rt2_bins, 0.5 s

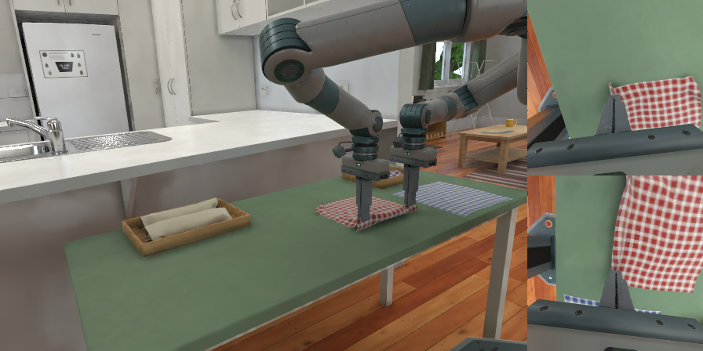R 391 81 37, 0 0 -100, 100 -1 0, 2. L 392 285 37, 0 0 -100, 100 -1 0, 2. Base. Camera -260 1013 413, 82 -51 -25, -54 -84 -5

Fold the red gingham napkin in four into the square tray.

0 130 128 123 128 128 128 255 130 128 123 129 129 128 255 128 128 128
